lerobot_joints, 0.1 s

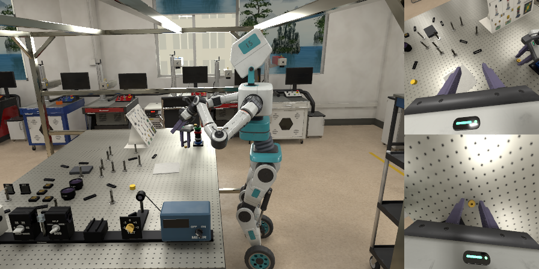R joints 76 15 -88 65 -102 82 -20, 549 -87 19, 0 0 -100, 94 -33 0, 44. L joints 46 49 -31 127 -129 91 37, 524 217 233, 65 -17 -74, -25 -97 0, 65. Torso joints 374. Base. Camera -1 1916 741, 20 -94 -29, -98 -20 -2
{"right_j1.pos": 75.6, "right_j2.pos": 15.2, "right_j3.pos": -88.5, "right_j4.pos": 65.2, "right_j5.pos": -101.8, "right_j6.pos": 82.2, "right_j7.pos": -20.2, "right_grip.pos": 35, "left_j1.pos": 45.8, "left_j2.pos": 49.3, "left_j3.pos": -31.1, "left_j4.pos": 126.9, "left_j5.pos": -129.4, "left_j6.pos": 90.6, "left_j7.pos": 36.8, "left_grip.pos": 51, "t1.pos": 373.5, "forward.pos": 0.0, "left.pos": 0.0, "turn_left.pos": 0.0}

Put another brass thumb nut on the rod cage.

{"right_j1.pos": 75.7, "right_j2.pos": 15.2, "right_j3.pos": -88.5, "right_j4.pos": 65.2, "right_j5.pos": -101.8, "right_j6.pos": 82.2, "right_j7.pos": -20.7, "right_grip.pos": 3, "left_j1.pos": 45.8, "left_j2.pos": 49.3, "left_j3.pos": -31.1, "left_j4.pos": 126.9, "left_j5.pos": -129.4, "left_j6.pos": 90.6, "left_j7.pos": 36.8, "left_grip.pos": 51, "t1.pos": 373.5, "forward.pos": 0.0, "left.pos": 0.0, "turn_left.pos": 0.0}
